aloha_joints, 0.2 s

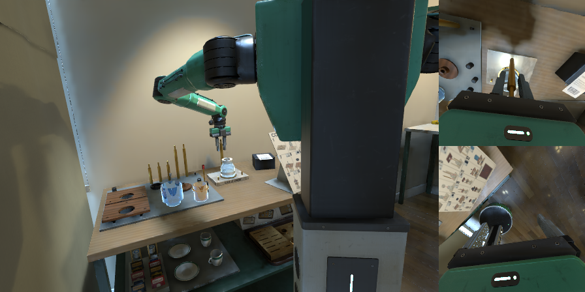R joints 123 69 -107 116 -74 98 -134, 480 -368 471, 0 0 -100, 0 -100 0, 110. L joints 81 48 -102 78 88 -71 62, 659 371 162, -1 0 -100, 52 -86 -1, 28. Torso joints 744. Base. Camera -578 164 461, 96 17 -22, 16 -98 -7
[1.418, 0.838, -1.783, 1.366, 1.533, -1.237, 1.089, 0.26, 2.146, 1.210, -1.863, 2.021, -1.285, 1.707, -2.340, 1.00, 0.744, 0.000, 0.000, 0.000]

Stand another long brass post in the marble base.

[1.465, 0.859, -1.769, 1.400, 1.548, -1.289, 1.095, 0.26, 2.135, 1.215, -1.870, 2.030, -1.298, 1.693, -2.339, 1.00, 0.752, 0.000, 0.000, 0.000]
